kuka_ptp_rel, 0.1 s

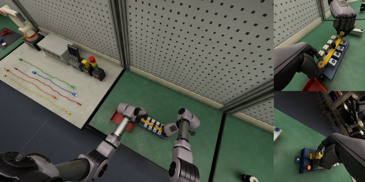R joints 28 -9 43 25 -99 -150, 419 -94 907, 7 23 -97, -86 51 6, 9, tips 13 29 124, 22 63 125, 5 43 72, -11 40 64, -27 38 58. L joints 2 -10 80 23 -63 -35, 419 93 905, -21 -21 -95, -84 54 6, 9, tips 14 -30 124, 22 -64 124, 5 -44 72, -11 -40 63, -27 -38 57. Torso joints 714. Base. Camera 215 30 1806, 39 21 -90, 47 -88 0

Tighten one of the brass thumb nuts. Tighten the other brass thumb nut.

R: PTP_REL {A1 -2.78, A2 0.34, A3 4.79, A4 1.56, A5 2.83, A6 11.07}
R: GRIP(0.0)
R: SET_middle({middle_x 0.0, middle_y 0.1, middle_z -1.8})
R: SET_ring({ring_x 0.0, ring_y 0.1, ring_z -1.8})
L: PTP_REL {A1 2.19, A2 0.07, A3 -2.23, A4 1.09, A5 -4.02, A6 -10.78}
L: GRIP(0.0)
L: SET_middle({middle_x 0.0, middle_y 0.0, middle_z -1.2})
L: SET_ring({ring_x 0.0, ring_y 0.0, ring_z -1.0})
L: SET_little({little_x -0.1, little_y 0.0, little_z -1.5})
